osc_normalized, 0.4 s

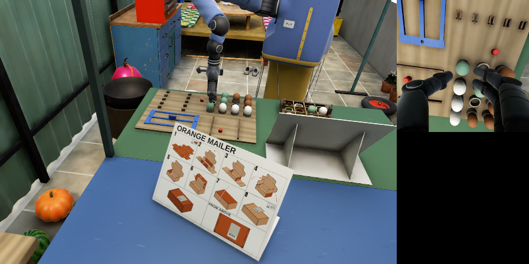R 776 -300 923, 0 0 -100, -94 -33 0, 43, tips 0 -33 176, 15 32 178, -15 32 178. Base. Camera 1977 146 1604, -75 -32 -59, -42 91 3

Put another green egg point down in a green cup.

[0.003, 0.010, -0.029, 0.000, 0.000, 0.000, 0.43, 0.000, 0.000, 0.000, 0.000, 0.000, 0.000, 0.000, 0.000, 0.000, 0.000, 0.000, 0.000]
